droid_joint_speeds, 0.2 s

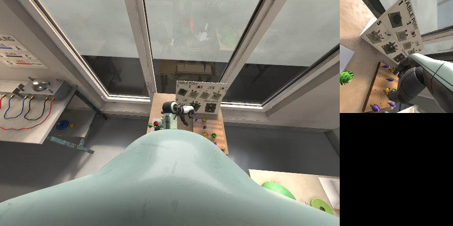R joints -3 -1 117 -39 -98 7, 469 -117 186, -34 -42 -84, 88 -47 -12, 53, tips 20 20 149, 31 93 150, 8 93 150, -13 48 80. Torso joints 764. Base. Camera 96 4 943, 49 3 -87, 6 -100 0

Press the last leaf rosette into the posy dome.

[0.80, 0.14, -0.07, 0.69, 0.32, -0.51, 0.54, 0.000, 0.000, 0.000, 0.000, 0.000, 0.000, 0.000, 0.000, 0.000, 0.000, 0.000, 0.000, 0.000, 0.000, 0.000, 0.00]
